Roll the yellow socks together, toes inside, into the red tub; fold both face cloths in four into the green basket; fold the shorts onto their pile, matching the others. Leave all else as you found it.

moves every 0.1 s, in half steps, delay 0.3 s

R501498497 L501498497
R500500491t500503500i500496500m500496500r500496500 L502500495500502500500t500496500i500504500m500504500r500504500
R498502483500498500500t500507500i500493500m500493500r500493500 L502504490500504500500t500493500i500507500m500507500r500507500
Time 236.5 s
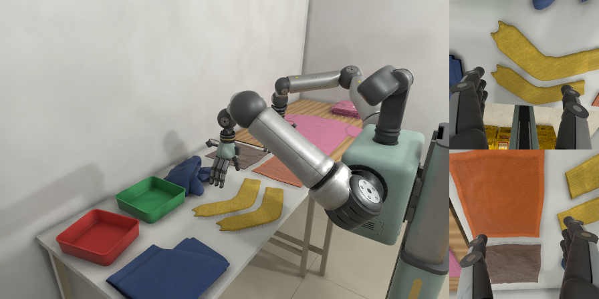C524 R563654599501600499444500417126t500425645i523574647m500574647r477574647e634566581 L502651519500600500556500583126t500576645i523426647m500426647r477426647e516561445

R497504472500496500500t500510500i500490500m500490500r500490500 L502508486500508500500t500490500i500510500m500510500r500510500
R495508464500494500500t500511500i500490500m500490500r500490500 L503512480500512500500t500489500i500510500m500511500r500511500
R494510461501492502500t500509499i500490499m500490499r500490499 L505514479502512499500t500490500i500511500m500511500r500511500
R494510461501494502500t500507499i500489499m500489499r500489499 L505514479502512499500t500492500i500511500m500511500r500511500
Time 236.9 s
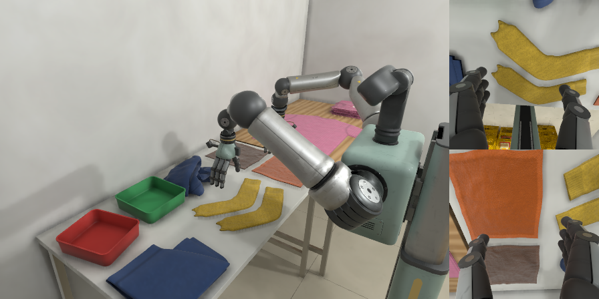C524 R563655596501600499445499417118t500431646i523567647m500567647r477567647e634567581 L502652517500600500559500581119t500569645i523433647m500433647r477433647e516561444

R494512458500494500500t500506500i500489500m500489500r500489500 L504514478500512500500t500494500i500511500m500511500r500511500
R495512460500494500500t500506500i500489500m500489500r500489500 L503514480500512500500t500494500i500511500m500511500r500511500
R495510460500494500500t500507500i500489500m500489500r500489500 L503514480500514500500t500494500i500511500m500511500r500511500
R495510460500492500500t500508500i500488500m500488500r500488500 L504514478500514500500t500492499i500511500m500511500r500511500
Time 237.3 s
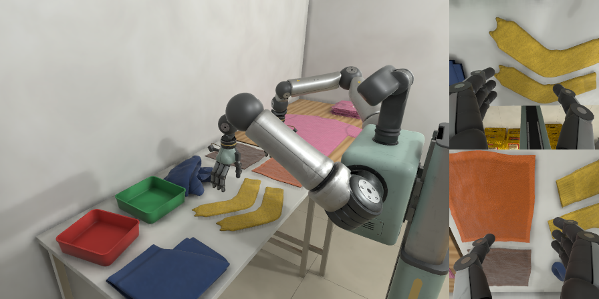C524 R561657588500600499449499414096t500440645i523554646m500554646r477554646e634568582 L503655513501600500566500575095t500559646i523446647m500446647r477446647e513561440

R494510458500492500500t500509500i500488500m500488500r500488500 L504514478500512500500t500491499i500511500m500511500r500511500
R494510458500494500500t500510500i500488500m500488500r500488500e484496495 L503514479500512500500t500491500i500512500m500512500r500512500
R494510461500494500500t500510500i500495500m500495500r500495500 L503514480500512500500t500490500i500510500m500505500r500505500
R494510461500494500500t500510500i500495500m500495500r500495500 L505514479500512500500t500490500i500505500m500505500r500505500
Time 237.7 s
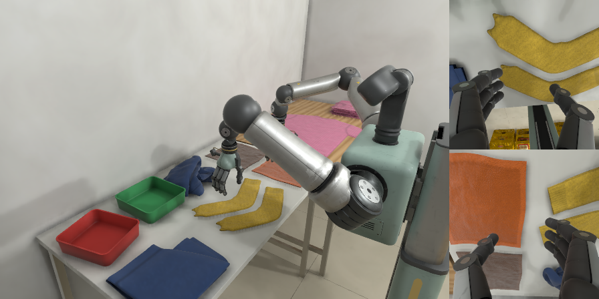C524 R560660579500600499454500411075t500447645i523540647m500540647r477540647e632568582 L504659509501600500573500568075t500552645i523459647m500459647r477459647e512562437

R495512460500494500500t500510500i500497500m500497500r500497500 L503514480500512500500t500490500i500503500m500504500r500504500
R495510460501494502500t500510500 L503514480500512500500t500490500
R496510462501494502500t500501500i500499500m500499500r500499500 L505514479500512500500t500498499i500503499
R495510460500494500500t500507498i500495499m500495499r500495499 L505514479501514502500t500489498i500507499m500507499r500507499
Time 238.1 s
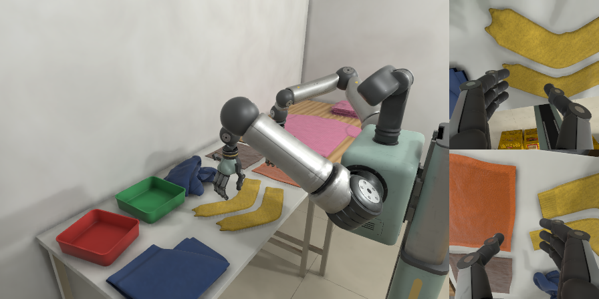C524 R559663572501600500457500410060t500457645i523534647m500534647r477534647e630567581 L504662506500600500579500562060t500543645i523467647m500466647r477465647e510562435

R494510461500492500500t500502500i500499500m500499500r500499500 L503514480501514502500t500498500i500501500m500501500r500501500
R494512461500492500500t500505500 L503514480500512500500
R495512460500494500500t500507499i500498500m500498500r500498500 L503514480500512500500t500499500
R496514462500494500500t500501500i500501500m500501500r500501500e476498492 L504516482500512500500t500499500i500498500m500498500r500498500
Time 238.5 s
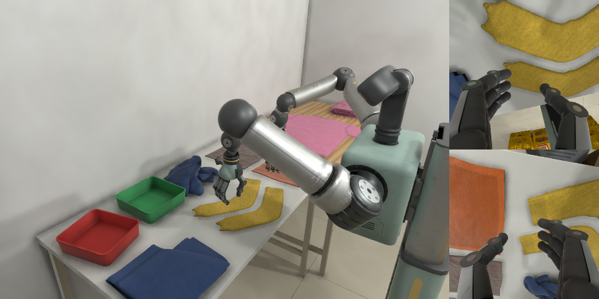C524 R558665564500600500462500408050t500463645i523530646m500530646r477530646e626568581 L505665502500600500584500553047t500535644i523471646m500471647r477471647e509563432

R495518464500494500500t500501500 L505520484500512500500
R495522469500494500500 L504526485500510500500
R495528473500492500500 L502530486500508500500
R499534480 L503532487500508500500
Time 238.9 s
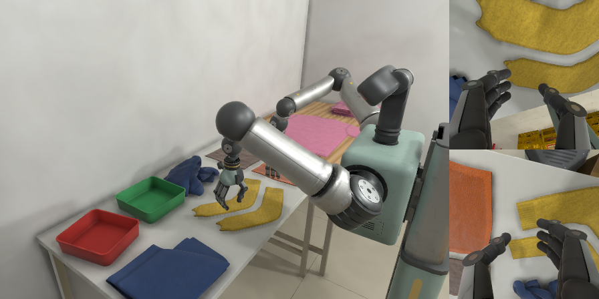C524 R556669555500600500467500406045t500467645i523530646m500530646r477530646e620568579 L506669498500600500590500544047t500534645i523469647m500469647r477469647e507564429

R500534487501496502500 L503532492500506500500
R501532488498496501500 L504530494500506500500
R500524491498496501500 L502524495
R501518493 L502518495502502499500
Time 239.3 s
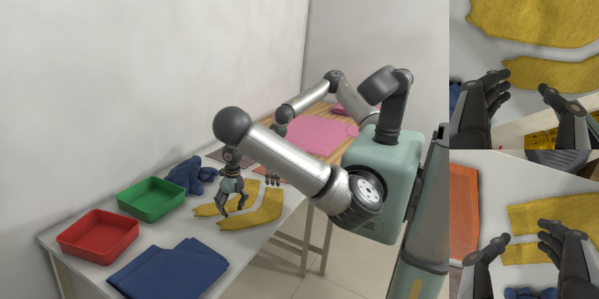C524 R555675551501600500471501404046t500467645i523531646m500531646r477531646e617570579 L506676495500600500592500540048t500534645i523469647m500469647r477469647e506566429

R502510495 L503510496502502499500
Le496510500
L501498497
hold
